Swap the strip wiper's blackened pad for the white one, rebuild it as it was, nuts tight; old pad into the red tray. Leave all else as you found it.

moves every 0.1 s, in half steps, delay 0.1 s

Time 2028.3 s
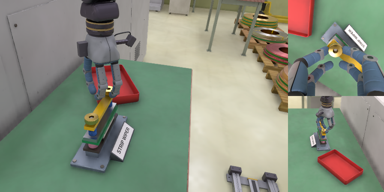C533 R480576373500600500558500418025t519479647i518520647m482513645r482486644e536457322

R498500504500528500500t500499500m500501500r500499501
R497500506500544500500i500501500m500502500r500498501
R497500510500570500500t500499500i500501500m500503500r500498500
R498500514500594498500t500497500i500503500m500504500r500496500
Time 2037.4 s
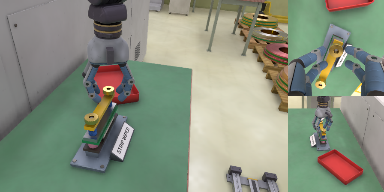C533 R483576371500600500600500503040t519472647i518528647m482528646r482472647e538455321

R484500504498608500500
R490500503500570500500
R496500502500530500500
R500500500
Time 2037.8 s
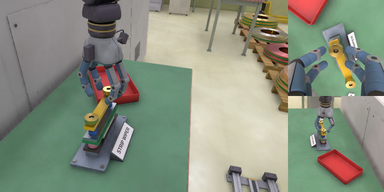C533 R481576372500600500584501445040t519472647i518528647m482528646r482472647e537456321

hold
Rt500502500i500498500m500499500r500502500
Rt500505500i500494500m500495500r500505500
Rt500505500m500492500
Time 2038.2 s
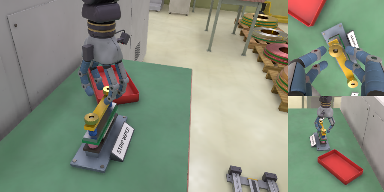C533 R481576372500600500583500444036t519474647i518526647m482527646r482474646e537456322

Rt500505500i500494500m500495500r500505500
Rt500505500i500494500m500495500r500505500
Rt500505500m500496500r500505500
Rt500502499i500496498m500497499r500502499
